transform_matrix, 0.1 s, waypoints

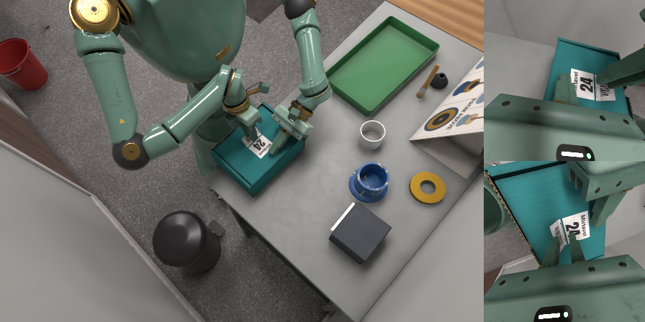R 360 -123 119, 28 -5 -96, 96 -4 28, 19. L 439 -113 105, -3 -84 -54, -100 4 -1, 0. Base. Camera 757 -411 1053, -35 20 -91, 72 68 -13
right matrix: 0.057 0.959 0.276 0.360 0.998 -0.045 -0.051 -0.123 -0.037 0.279 -0.960 0.119; gripper: 0.019
left matrix: -0.028 -0.999 -0.029 0.439 -0.544 0.040 -0.838 -0.113 0.839 -0.008 -0.545 0.105; gripper: 0.000
base: 0.000 0.000 0.000

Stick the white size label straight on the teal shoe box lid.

right matrix: 0.054 0.963 0.265 0.363 0.998 -0.043 -0.047 -0.123 -0.034 0.267 -0.963 0.121; gripper: 0.020
left matrix: -0.023 -0.999 -0.033 0.436 -0.554 0.040 -0.832 -0.108 0.832 0.000 -0.554 0.108
